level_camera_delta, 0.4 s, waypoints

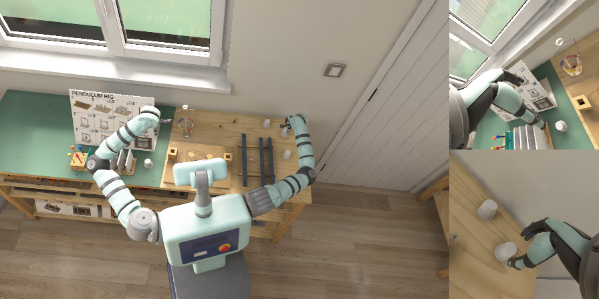R 457 1415 1067, 0 100 0, 7 0 100, 52, tips 13 7 105, 20 72 105, 5 72 105. L -235 1172 866, 0 100 0, 27 0 -96, 81, tips 13 10 103, 18 -89 104, 3 -90 105. Base. Camera 1486, 6 84 54, 100 -7 0

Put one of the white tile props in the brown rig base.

R497551500501500500501t500500500i500500500m500501500 L500500500 B500500500
